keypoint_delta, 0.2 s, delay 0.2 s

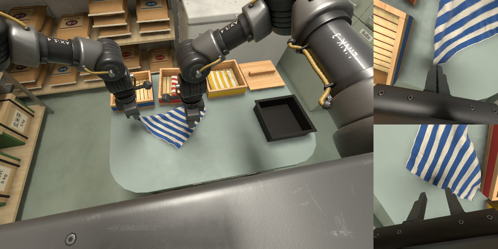R 14 585 350, -1 100 1, -15 -1 99, 40. L -209 599 379, 0 100 0, 35 0 -94, 2. Camera 686, 0 87 49, 100 0 0

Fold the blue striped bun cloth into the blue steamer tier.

R475515459500500499501501499 L500501500498499505502499496
